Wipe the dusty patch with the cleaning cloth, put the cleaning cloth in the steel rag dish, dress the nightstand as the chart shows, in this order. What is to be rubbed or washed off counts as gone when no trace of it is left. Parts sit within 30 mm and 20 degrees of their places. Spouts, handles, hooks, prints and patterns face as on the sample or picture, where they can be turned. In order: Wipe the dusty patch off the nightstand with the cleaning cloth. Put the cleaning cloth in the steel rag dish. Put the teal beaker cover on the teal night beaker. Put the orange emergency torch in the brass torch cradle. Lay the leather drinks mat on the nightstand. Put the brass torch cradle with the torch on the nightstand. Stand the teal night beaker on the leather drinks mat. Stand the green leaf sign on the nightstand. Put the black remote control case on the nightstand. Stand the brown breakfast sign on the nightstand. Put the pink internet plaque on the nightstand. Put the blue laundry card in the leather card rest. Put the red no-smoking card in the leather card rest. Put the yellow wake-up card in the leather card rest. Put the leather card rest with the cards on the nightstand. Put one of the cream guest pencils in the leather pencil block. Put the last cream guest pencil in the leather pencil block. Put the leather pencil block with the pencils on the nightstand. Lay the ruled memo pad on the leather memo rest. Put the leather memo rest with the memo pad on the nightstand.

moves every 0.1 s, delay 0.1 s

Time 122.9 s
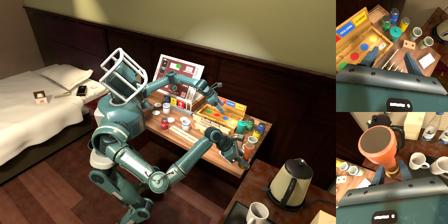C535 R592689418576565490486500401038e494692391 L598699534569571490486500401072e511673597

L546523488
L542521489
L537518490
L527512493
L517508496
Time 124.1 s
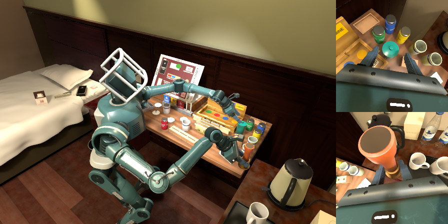C535 R592689418576565490486500401038e494692391 L618709529570571490486500401072e521678580

L504509500
L507518500
L510524499
L510527499
L509527499
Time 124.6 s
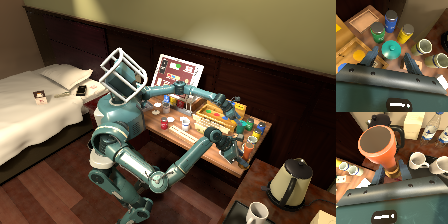C535 R592689418576565490486500401038e494692391 L623720528570571490486500401072e522682576

L509525499
L508522499
L506517499
L504511500
L502506500
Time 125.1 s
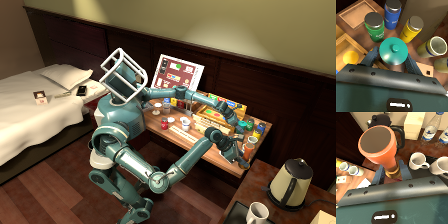C535 R592689418576565490486500401038e494692391 L626729528570571490486500401072e523687572

hold
hold
L499499500500500500493
hold
L500499500
L500500500500500500493
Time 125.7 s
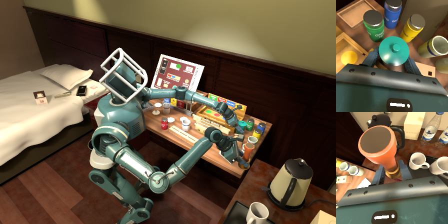C535 R592689418576565490486500401038e494692391 L626730528570571490486500401065e523687572

hold
L500500500500500500493
hold
L500499500500500500493
hold
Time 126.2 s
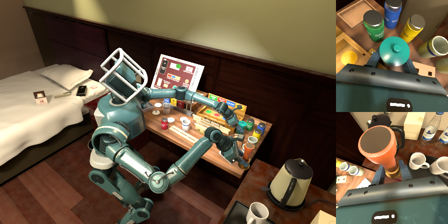C535 R592689418576565490486500401038e494692391 L626730528570571490486500401054e523687571

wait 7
R499494500 L499493500
R499487500 L499486500
R499474500 L500476500
R500464500 L501470499
R500455500 L502472494
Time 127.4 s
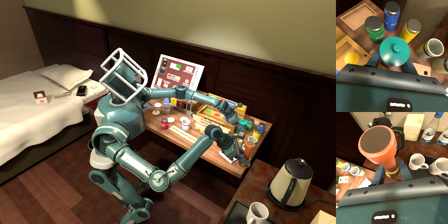C535 R592682418576565490486500401038e496686393 L626723528570571490486500401054e524683572

R499451500 L502479487
R499453500 L499486476500502500500
R500459500 L494488466500504500500
R500471500 L484491458500506499500
R499482500 L476493455500507499500
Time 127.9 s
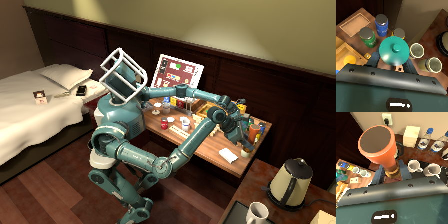C535 R592658418576565490486500401038e500672398 L624713513570571487481500402054e525680565

R499491500500501499500 L470495456500509500500e501495500
L467495456499510501500e500494499
L466495458499510500500
L466496457500510500500
L465496457500510500500
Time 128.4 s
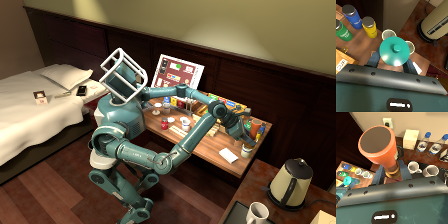C535 R592656418576564489486500401038e500671399 L609711493567570476467500406054e525678564

L465496457500510500500
L465496457500510500500
L466495457500510500500
L465496457500510500500
L466496458500510500500
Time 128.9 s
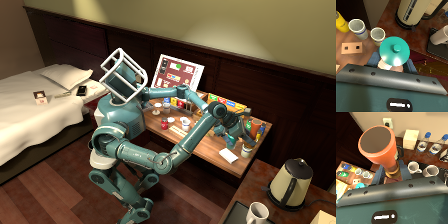C535 R592656418576564489486500401038e500671399 L590709470562570465450500413054e526677557

L468496461500509500500
L472496467500508501500
L480497476500506500500
L488498485e500496491
L494499493499501500500e500497496
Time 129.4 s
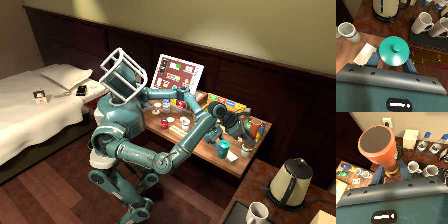C535 R592656418576564489486500401038e500670398 L576707452556571457439501421054e527676548

Le500497499
hold
hold
hold
hold
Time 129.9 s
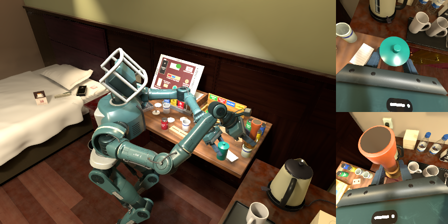C535 R592656418576564489486500401038e500671399 L576707452556570456438500421054e527675548

B499500501
B495501503
B488502507
L499499501 B479504513
B470505519
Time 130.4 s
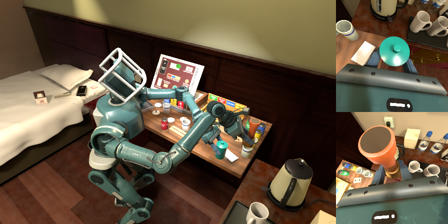C535 R589657424576564491488500401038e497671401 L571708458557571458441500420054e521675552

B461506525
B454507529
B447508533
B442509537
B437510540
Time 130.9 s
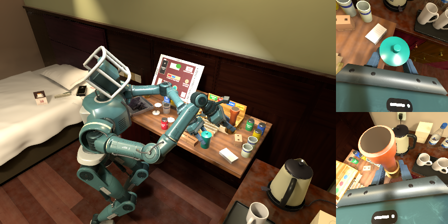C535 R570657451577564500500500400038e483671416 L548708482561570465450500413054e490675568

B434510542
B431510544
B429510545
B429510545
B430510544
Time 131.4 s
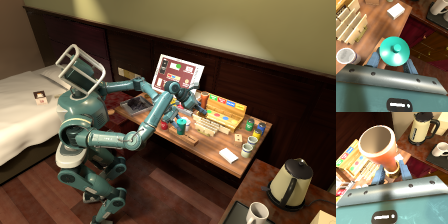C535 R538656484576564513516500401038e459671435 L512707511566570475465500406054e441675587

B432510543
B435510541
B440509539
B444508535
B451507531
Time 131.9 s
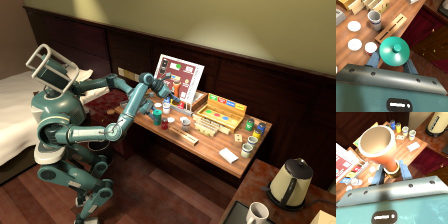C535 R510656506573564523529500404038e435671449 L480707530569570484478500402054e395675596

B458507527
B466506522
B474505517
B482503511
B491501505
